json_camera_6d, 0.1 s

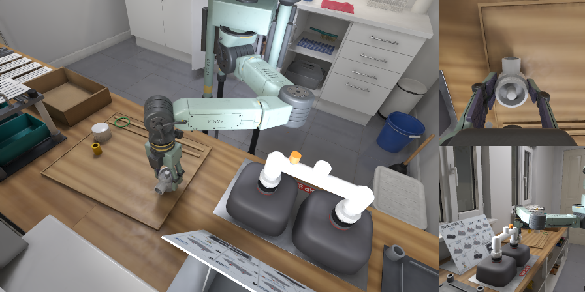R -159 97 735, -7 69 72, -90 -36 26, 56. Base. Camera 659, 7 -69 -72
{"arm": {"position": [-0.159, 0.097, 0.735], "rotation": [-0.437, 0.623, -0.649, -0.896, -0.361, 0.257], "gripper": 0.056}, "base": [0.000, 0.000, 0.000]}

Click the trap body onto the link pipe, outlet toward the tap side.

{"arm": {"position": [-0.159, 0.095, 0.733], "rotation": [-0.429, 0.626, -0.651, -0.900, -0.356, 0.251], "gripper": 0.046}, "base": [0.000, 0.000, 0.000]}
